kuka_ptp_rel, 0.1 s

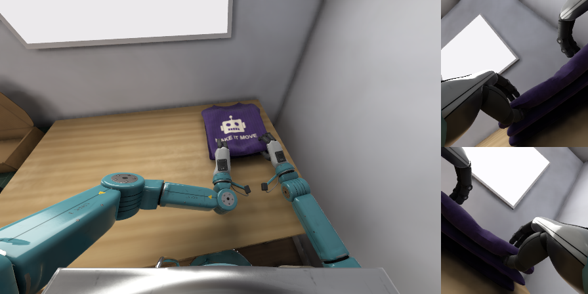R joints 4 15 -13 99 11 4 5, 557 -176 66, 81 24 -54, 54 9 84, 28, tips 18 24 124, 21 68 125, 4 68 125. L joints 56 6 -104 84 -46 -97 112, 529 -10 66, 84 3 -54, -54 -10 -84, 28, tips 14 -24 124, 21 -68 125, 4 -68 126. Torso joints 267. Base. Head 0 52. Camera 159 0 555, 62 0 -79, 0 -100 0

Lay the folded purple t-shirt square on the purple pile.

R: PTP_REL {A1 -0.11, A2 0.02, A3 0.08, A4 0.35, A5 0.01, A6 -0.25, A7 0.00}
R: GRIP(44.2)
R: SET_thumb({thumb_x -0.7, thumb_y -2.5, thumb_z 0.2})
R: SET_index({index_x 0.0, index_y 1.9, index_z 0.4})
R: SET_middle({middle_x 0.0, middle_y 2.2, middle_z 0.5})
L: PTP_REL {A1 0.03, A2 0.03, A3 0.03, A4 0.32, A5 -0.01, A6 -0.17, A7 -0.23}
L: GRIP(43.5)
L: SET_thumb({thumb_x 0.2, thumb_y 2.3, thumb_z -0.2})
L: SET_index({index_x 0.0, index_y -1.6, index_z 0.0})
L: SET_middle({middle_x 0.0, middle_y -1.6, middle_z 0.0})
